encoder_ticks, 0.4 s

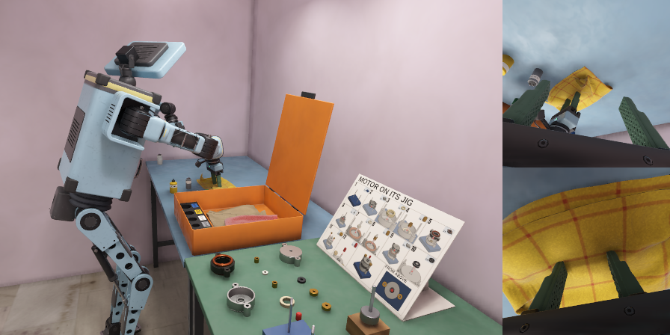R joints 87 -4 -91 58 60 -75 68, 538 59 15, 18 -1 -98, 1 100 0, 53. L joints 103 78 -89 122 94 -62 -21, 423 305 196, 20 -37 -91, 88 47 1, 90. Torso joints 461. Base. Camera -284 -1569 642, 52 81 -28, 85 -53 5
3033,2000,1010,2708,2734,1199,2818,53,3216,2939,1034,3435,3118,1340,1812,90,461,0,0,2048

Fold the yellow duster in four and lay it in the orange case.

3032,1997,1009,2706,2733,1198,2817,53,3217,2939,1035,3435,3119,1339,1811,90,461,0,0,2048
